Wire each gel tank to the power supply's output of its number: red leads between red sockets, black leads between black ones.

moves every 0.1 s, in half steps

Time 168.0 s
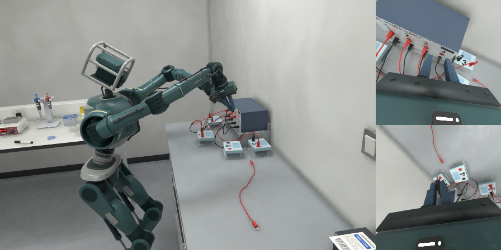C521 R543613594538592513411532532011e459588556 L547634677565571525535501406030e461589720

R492496627523516498500e508502556 L482456574500474500500
R494500629523516498500e505502560 L481530570500474500500
R495504625525518499500 L487586548500476500500
R495510623525518499500 L493596525500480500500
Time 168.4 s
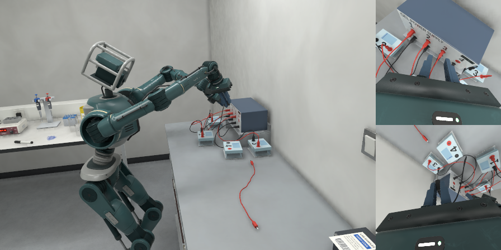C521 R542612623542588524417526549011e460589569 L543637691559571537553500415030e458590725

R494524617523518498500 L497574507500484500500
R495552603523518498500 L498536502
R495578580525516499500e512534500
R499600549525516499500e516540470
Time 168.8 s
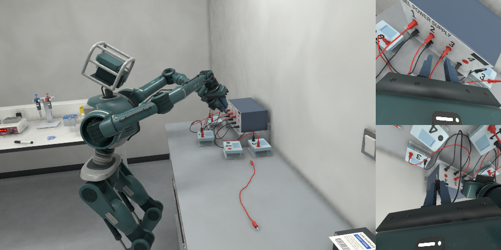C521 R541626647547581535426516565011e462595577 L542647692557571541559500419030e461594724

R500614522523518498500
R500620508523518498500
R502620502523516498500
R502616500523516498500e510552469
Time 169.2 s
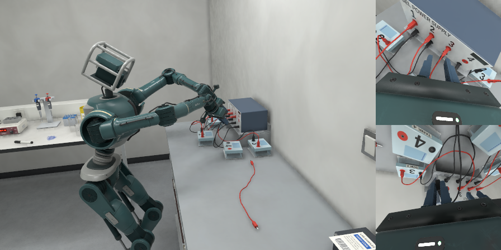C521 R541653649553574542435505576011e466607568 L542647692557571541559500419030e461594724

R500604500518514499500e506546481
R500582500e505540497
R500554500502502500500e503526505
R500524500
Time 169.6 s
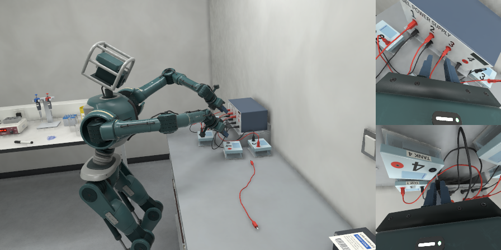C521 R541669649556571544438500579011e467616566 L542647692557571541559500419030e461594724

hold
hold
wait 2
R500500500
R503504496
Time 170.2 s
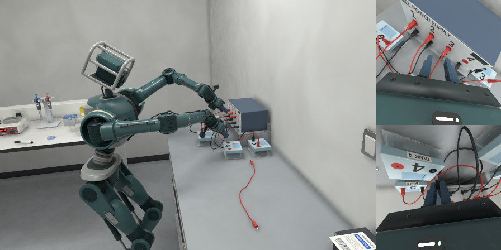C521 R541669649556571543438500579011e467616566 L542647692557571541559500419030e461593724

R505508495
R505510495
R505510495
R505510495
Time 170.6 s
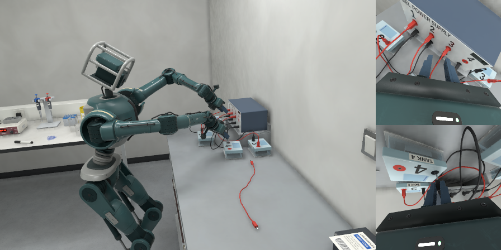C521 R542671648556571543438500579011e467617566 L542647692557571541559500419030e461593724

R503508496
R502506500
R504506501
R506506503
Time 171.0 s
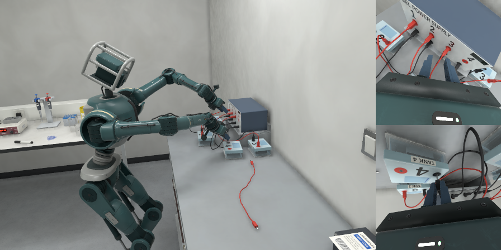C521 R543673648556571543438500579011e467619566 L542647692557571541559500419030e461593724

R505504505
R503504505
hold
R502508500
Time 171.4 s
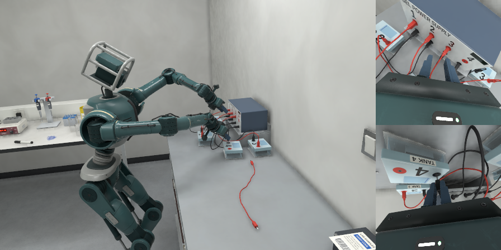C521 R543673648556571543438500579011e467619568 L542647692557571541559500419030e461593724

R500512500
R500516500
R500514500
R500514500
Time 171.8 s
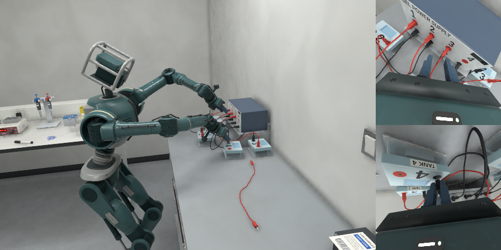C521 R543675648556571543438500579011e467620567 L542647692557571541559500419030e461594724

R500516500
R498518500
R498522500497500504500
R498524500
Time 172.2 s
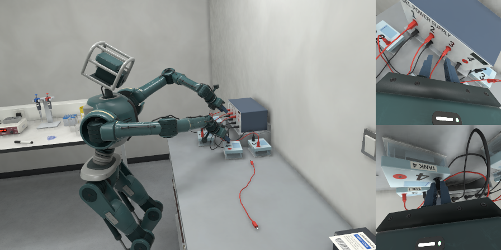C521 R543676648556570544438500579011e467621567 L542647692557571541559500419030e461593724

R498524498
R498526498
R496532497497500506500
R496536497
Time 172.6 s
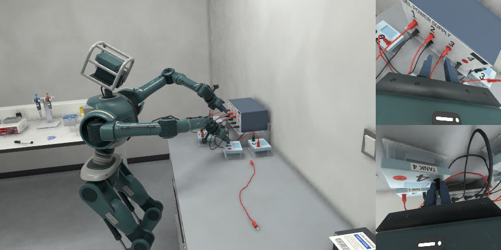C521 R543676648557570544438501579011e467622567 L542647692557571541559500419030e461593724

R496542497
R496546497494502509500
R504504501500500502500
hold
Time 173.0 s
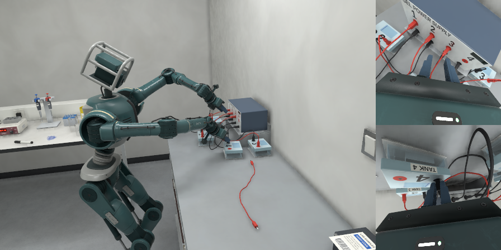C521 R543677648557569545438501579011e467622566 L542646692557571541559500419030e461594724

hold
hold
hold
hold
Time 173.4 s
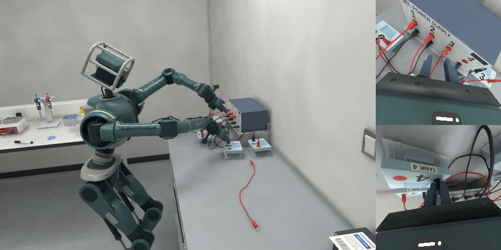C521 R543677648557569545438500578011e467622567 L542647692557571541559500419030e461594724

R502502500
R502500500
R502498500
hold
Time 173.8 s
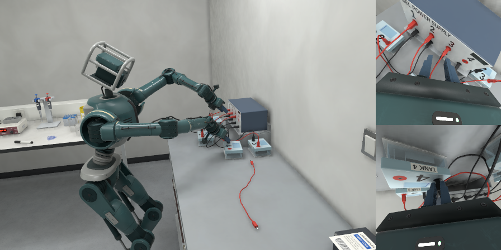C521 R543677648556569545438500578011e467622567 L542647692557571541559500419030e461593724

hold
hold
hold
R500498498500500498514
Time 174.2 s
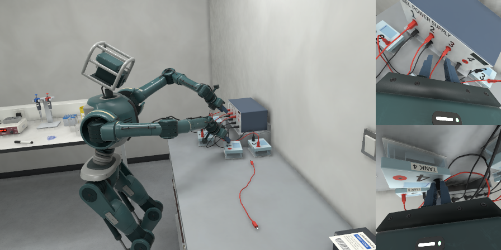C521 R544676648556569545438500578011e467622567 L542647692557571541559500419030e461593724

hold
hold
hold
R494494497498500500500 L500494502500494500506
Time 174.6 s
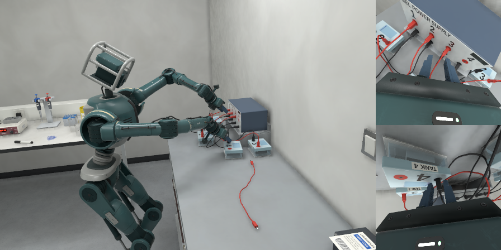C521 R543676648557569545438501578025e467622566 L542647692556571542559500419030e461593724

R475468481494496499500 L497472504500480500500
R463438469488490500500e494440454 L495450505500466500500
R465406469476480499500 L493442505500460500500
R472388476464470497500 L493448507500464500500
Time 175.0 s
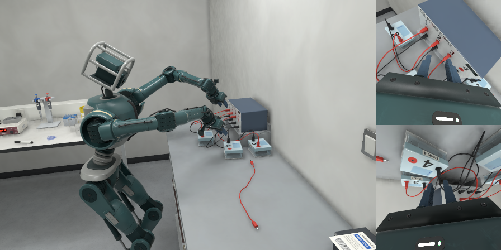C521 R537660642553574541430512570025e466611559 L541636693544571554577500437036e463590717

R481380480460468498500 L497472506500480500500
R479388470460468498520
R465416436460466498500e479438472 L500502500
R453452402460466497500e473448436
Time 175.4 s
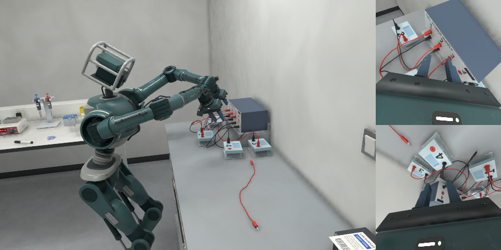C521 R530639632546584528416531544042e462596557 L541634694541571557581500441036e464589715

R447486384460468497500e469466417
R446520386460468498500e470484419
R457562404460468498500e479502437
R471590429462470497500e493516462
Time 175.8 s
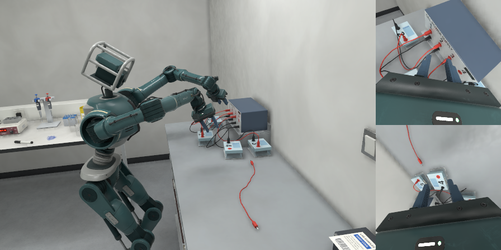C521 R520644611543589515410541515045e456592540 L541634694541571557581500441036e464589715

R485598463468474498500e507522495
R494580487474480499500
R498544498
L500498500
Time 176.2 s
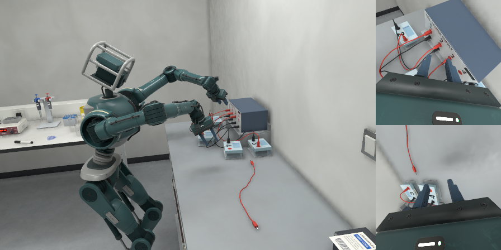C521 R518660606543590504410543494045e458596540 L541634694541571557581500441036e464589715

R500500498500500500500
R500500500
B500499499
B502495497
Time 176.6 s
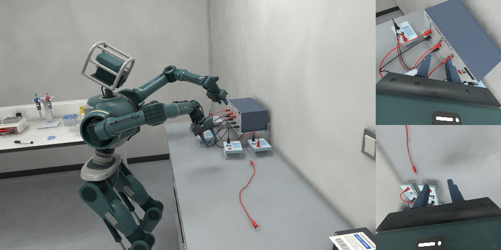C521 R518660605543590504410543494045e458596540 L541634693542571556580500440036e464589715

B504489493
B506482488
B508475484
B510471482
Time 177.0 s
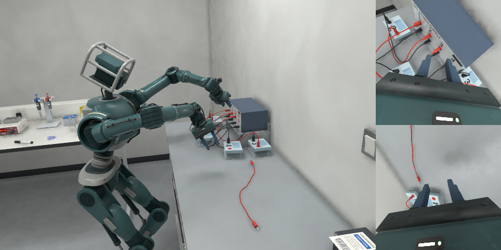C521 R519660594543590502410543497045e456596530 L545634681543571555578500438036e469589704

B511468480
B511467479
B510468480
B510470481
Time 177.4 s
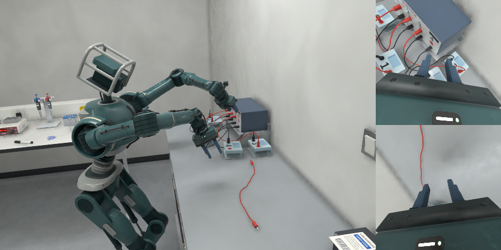C521 R520660570543590500410543503045e453596511 L551634655547571552574500433036e476589684

B509474483
B507480486
B504486491
B502492495
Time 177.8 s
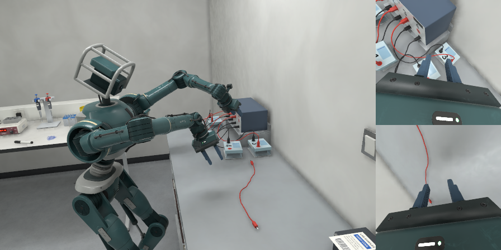C521 R519660553543590498410543507045e450596498 L554634637549571550571500430036e481589669

B502496498
B503494496
B506487492
B510480487
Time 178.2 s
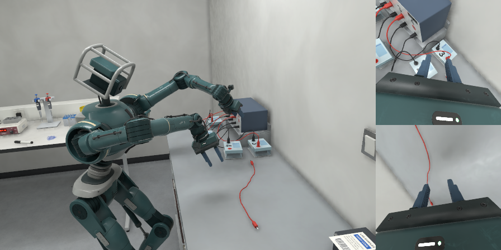C521 R519660547543590497410543508045e449596493 L556634630550571549570500429036e483589665

B513474483
B514469481
B515467480
B516467479
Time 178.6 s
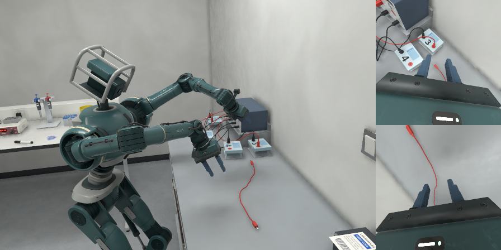C521 R519660527542590495411543513045e446596476 L560634608552571546566500425036e489589645

B515469480
B513472482
B511476485
B509482489
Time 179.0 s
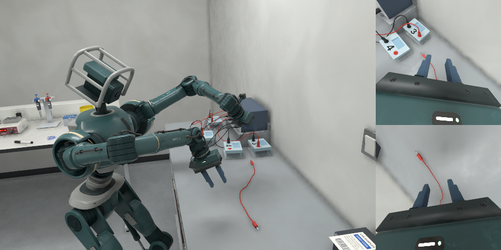C521 R518660504542590492412543519045e442596459 L563634582555571543561500421036e495589625

B505489493
hold
hold
hold
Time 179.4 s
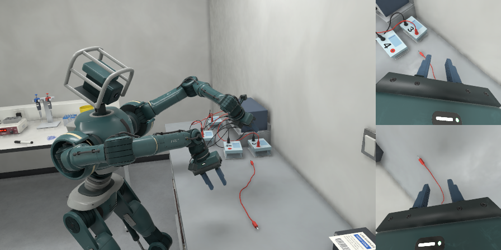C521 R517660501542590492412543519045e441596455 L563634579556571543561500421036e496589621

hold
hold
hold
hold
R518510491483486503500 L502518511500490500500
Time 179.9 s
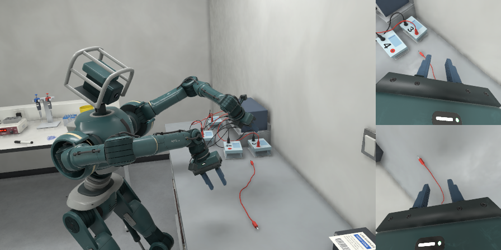C521 R517660501542590492412543519045e441596455 L563634580556571543561500421036e495589621

R534518484468474506500 L504538523500480500500
R542522481464470509500 L506556534500472500500
R542520481462468509500 L505566538500468500500
R540520481462468507500 L505570540500464500500
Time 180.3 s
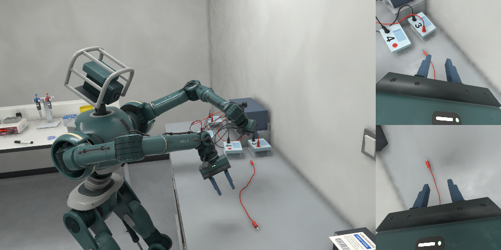C521 R525664498540589479408539493045e448598464 L564643585548571551573500432036e498594619

R540520481462468507500 L504572542500462500500
R540522481462468507500 L504572542500462500500e514538478
R540522483462468507500 L503572539500464500500e515540476
R538524483462468507500 L504572535500464500500e513546476
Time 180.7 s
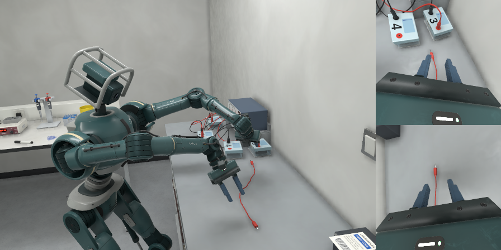C521 R535669493542582461413524456045e453602473 L565662595529571564591500459036e502603615

R538528483462468507500 L502574533500464500500e511550474
R536532484462468507500 L501572529500470500500
R529536487466472508500 L502566521500478500500
R520542490479484504500e510544514 L502554513500488498500
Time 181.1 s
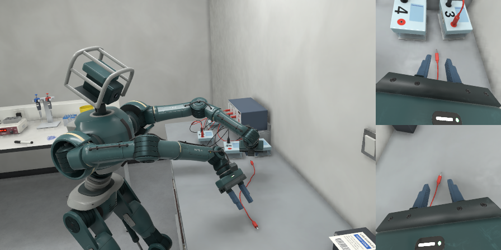C521 R542676489547572450426502433045e457608481 L566677601513571569598500481036e504615609

R512548492 L501540506
R505532497 L500520502
R502510500 L500504500
hold
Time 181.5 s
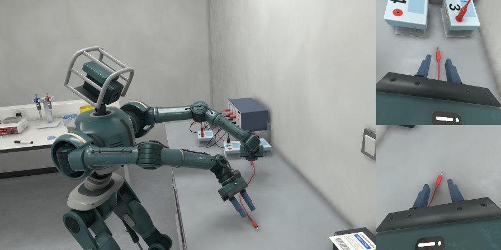C521 R544682488548571448427500432045e458614482 L566683602513571570598500483036e504618608

hold
R508508491500498500494 L502508509500502502494
R515516483 L504518521500506502500
R520524479 L507526526500506500500
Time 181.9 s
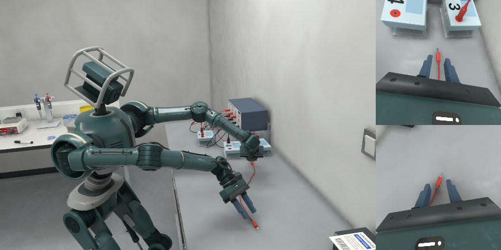C521 R546684486549571449428500431039e458616482 L566685604513571569598500480030e504619610

R520528481 L507528526500506500500
R513526484e502534502 L505526517e498506510
R506522491e502532500 L500522508e501514504
R503520496 L500518502e500518500
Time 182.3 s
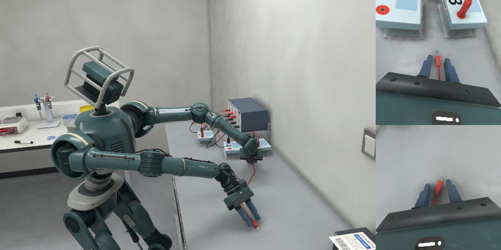C521 R549690483549571449428500431039e458623483 L567690608515571569597500478030e504621612

R500516500 L500516502e500514498
R500508502 Le500508500
L500504500
hold
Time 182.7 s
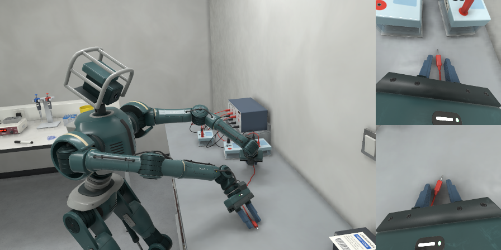C521 R549691483549570448428500431039e458625483 L567692608515571569598500478030e504623612

hold
R500504500
R500502500502500500461 L500502500500500500470
hold
hold
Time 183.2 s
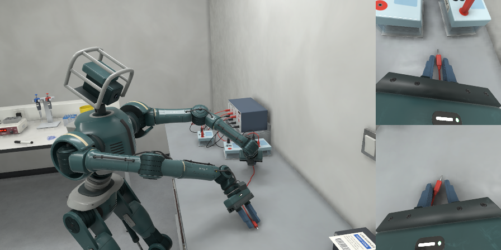C521 R548691482549570449428500431027e458624483 L567692608515571569598500478016e504623612

R502502502500500500500
hold
hold
R500496502 L500496498
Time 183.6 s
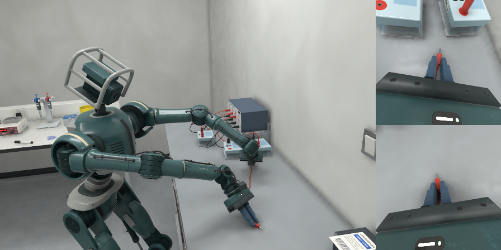C521 R549691483549570448428500431011e458624483 L567692608515571569598500478011e504623612

R498470512502500500500 L503468486500502500500
R494438519504504499500 L505432474500508500500
R489416514517516495500 L505400472500524500500
R487406504532530492500 L508382481500540500500
